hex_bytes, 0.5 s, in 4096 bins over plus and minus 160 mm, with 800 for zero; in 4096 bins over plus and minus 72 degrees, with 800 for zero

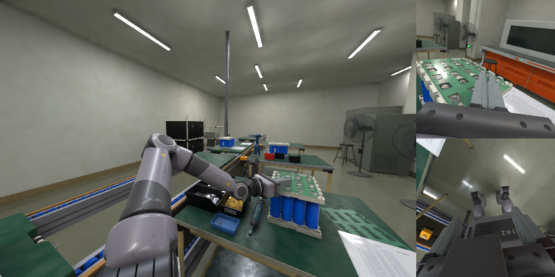R 263 49 11, 0 100 0, 30 0 -95, 94. L 302 221 513, 97 -2 26, 26 0 -97, 4. Camera 407, 0 11 99, 100 0 0

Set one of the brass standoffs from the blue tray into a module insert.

80080080080080080000076D7FC7FD800800800FF7
